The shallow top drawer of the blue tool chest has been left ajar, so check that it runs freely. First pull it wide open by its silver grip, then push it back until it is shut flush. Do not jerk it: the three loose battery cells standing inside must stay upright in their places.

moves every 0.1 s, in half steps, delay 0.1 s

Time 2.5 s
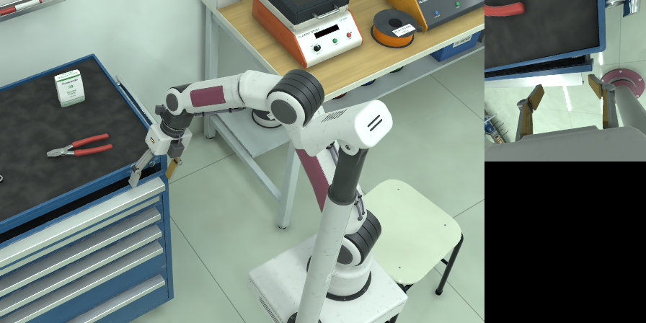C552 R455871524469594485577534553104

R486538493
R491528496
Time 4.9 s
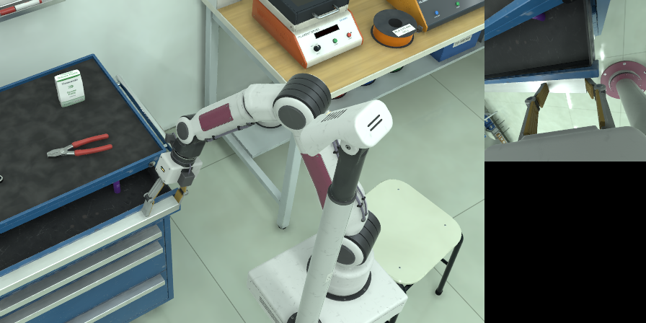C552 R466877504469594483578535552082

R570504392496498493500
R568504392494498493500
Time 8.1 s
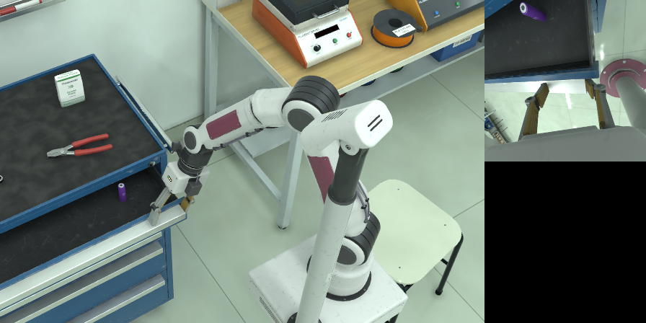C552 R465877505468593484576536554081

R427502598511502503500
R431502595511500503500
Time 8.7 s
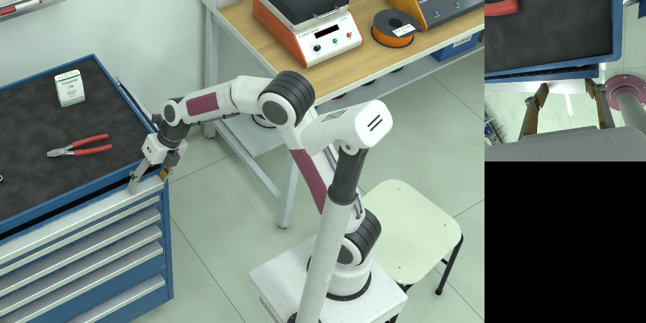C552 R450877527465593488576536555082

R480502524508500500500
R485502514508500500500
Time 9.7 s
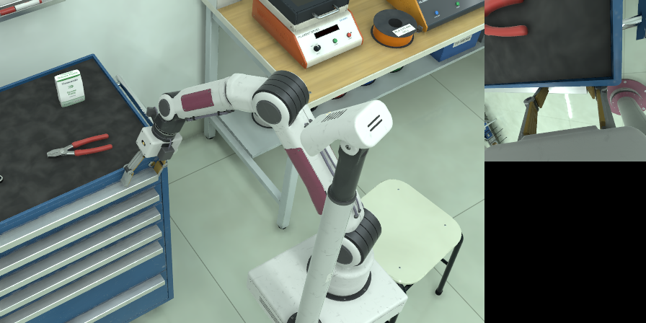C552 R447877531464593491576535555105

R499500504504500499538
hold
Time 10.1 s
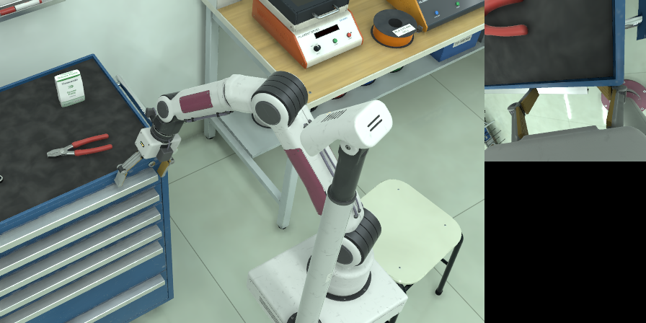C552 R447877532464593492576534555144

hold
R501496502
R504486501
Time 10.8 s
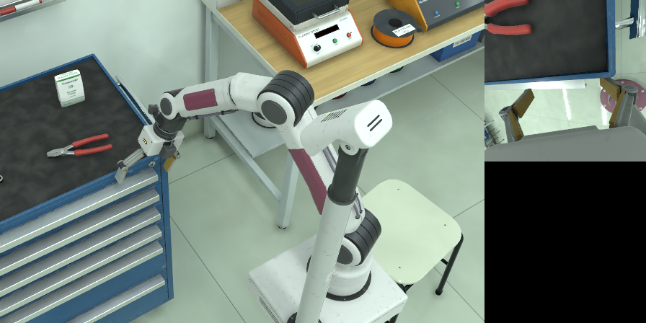C552 R451871529464593492576534556144

R562450440
R553468444
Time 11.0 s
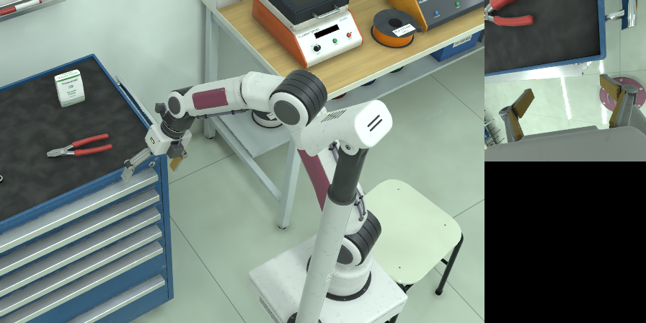C552 R457866524464593492576534556144

R539480459
R520492476
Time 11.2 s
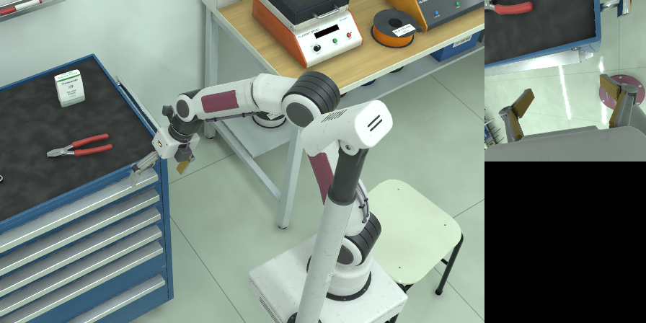C552 R461864520464593493576534556144

hold
hold
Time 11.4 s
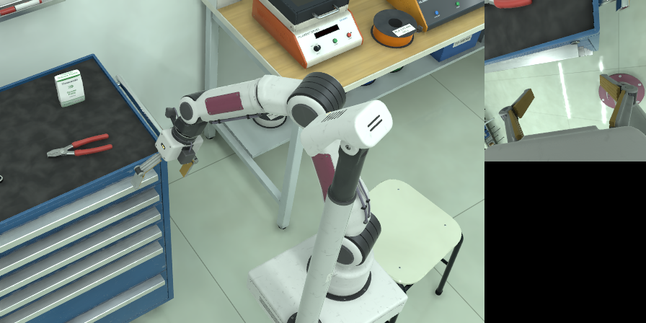C552 R462863519464593492576534556144

hold
hold
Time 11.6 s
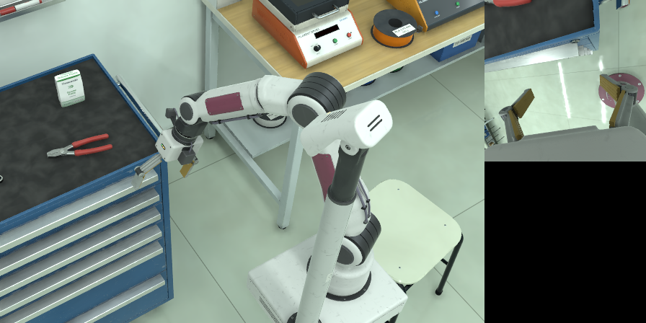C552 R462863519464593492576534556144

hold
hold
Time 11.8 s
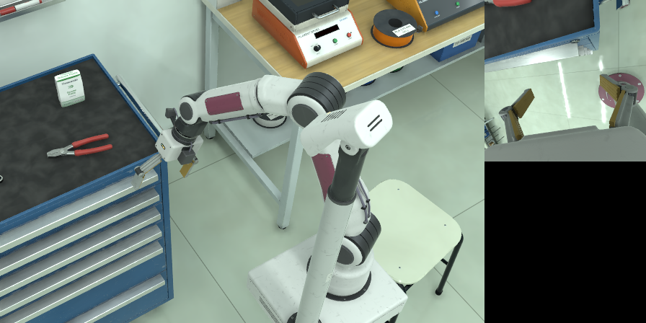C552 R462863519464593492576534556144

hold
hold
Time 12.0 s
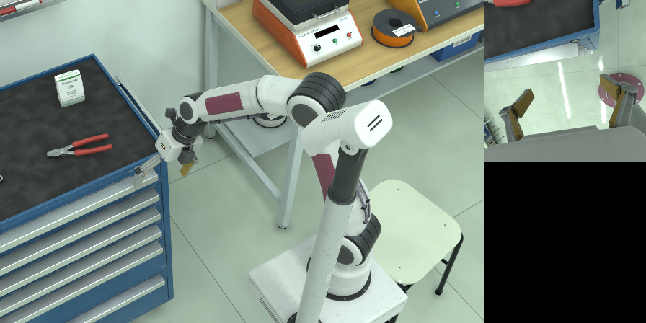C552 R462863519464593492576534556144

hold
hold
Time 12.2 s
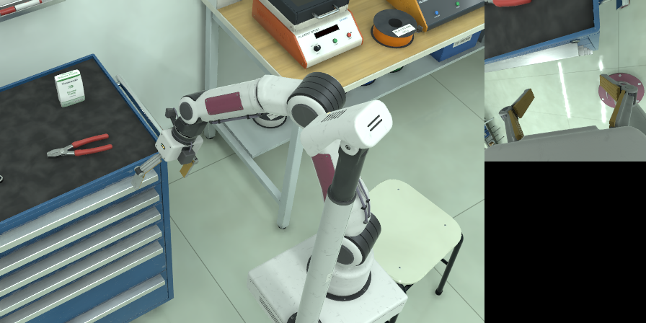C552 R462863519464593492576534556144

done
